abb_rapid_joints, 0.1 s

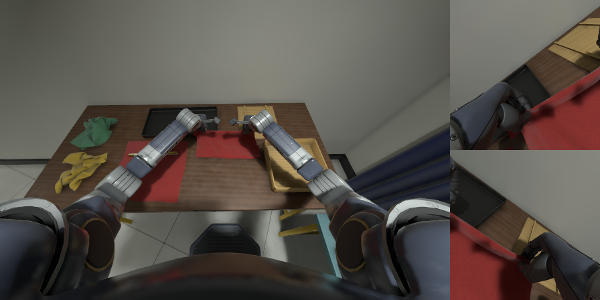R joints 27 44 -66 76 18 -62 41, 608 -106 64, 3 6 -100, 100 0 3, 0, tips 16 42 122, 21 57 124, 4 57 124, -13 54 122, -27 57 110. L joints 27 45 -67 74 19 -60 41, 617 109 63, 4 -6 -100, -100 1 -4, 0, tips 16 -43 122, 21 -57 124, 5 -58 124, -12 -55 121, -28 -57 109. Torso joints 647. Base. Head 0 57. Camera 104 0 674, 54 0 -84, 0 -100 0
T_ROB_R: MoveAbsJ [26.9,43.7,-66.0,75.5,17.6,-62.3,41.5], vmax, fine, tool0;
T_ROB_R: g_MoveTo 0.0;
T_ROB_R: Set_thumb [16.2,42.2,121.7];
T_ROB_R: Set_index [21.2,56.5,124.1];
T_ROB_R: Set_middle [4.2,57.3,124.2];
T_ROB_R: Set_ring [-12.5,53.8,121.7];
T_ROB_R: Set_little [-27.0,56.6,109.5];
T_ROB_L: MoveAbsJ [26.9,45.5,-67.2,73.5,19.2,-60.5,41.4], vmax, fine, tool0;
T_ROB_L: g_MoveTo 0.0;
T_ROB_L: Set_thumb [15.9,-42.8,121.8];
T_ROB_L: Set_index [21.3,-56.6,124.4];
T_ROB_L: Set_middle [4.5,-58.4,124.1];
T_ROB_L: Set_ring [-12.3,-54.8,121.4];
T_ROB_L: Set_little [-28.0,-57.0,109.4];
Set_torso [646.7];
Set_base [0.0,0.0,0.0];
Set_head [0.1,57.2];

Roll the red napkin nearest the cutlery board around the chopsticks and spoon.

T_ROB_R: MoveAbsJ [26.4,44.8,-66.5,74.0,16.7,-59.6,42.6], vmax, fine, tool0;
T_ROB_R: Set_thumb [16.2,43.8,121.6];
T_ROB_R: Set_index [21.0,54.4,123.4];
T_ROB_R: Set_middle [4.1,56.5,124.1];
T_ROB_R: Set_ring [-12.5,54.4,121.6];
T_ROB_R: Set_little [-27.1,56.5,109.5];
T_ROB_L: MoveAbsJ [26.4,46.6,-67.6,72.2,18.7,-58.3,42.3], vmax, fine, tool0;
T_ROB_L: Set_thumb [16.0,-44.8,121.0];
T_ROB_L: Set_index [21.1,-53.9,123.5];
T_ROB_L: Set_middle [4.5,-59.1,124.1];
T_ROB_L: Set_ring [-12.4,-55.4,121.4];
T_ROB_L: Set_little [-27.9,-57.8,109.4];
Set_torso [647.7];
Set_base [-0.2,-0.2,0.0];
